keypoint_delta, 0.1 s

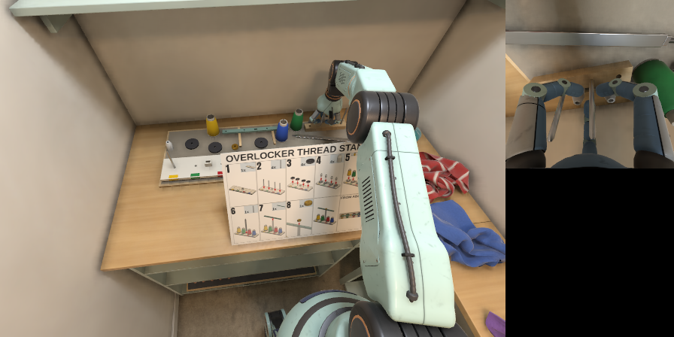R 290 654 718, 2 98 21, -81 -11 57, 21, tips 0 -19 133, 16 9 133, -16 9 132. Base. Camera 707, 0 81 58, 100 0 0

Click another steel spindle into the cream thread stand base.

R500500500496499502504500497t500503500i498499500m502499500 B500500500
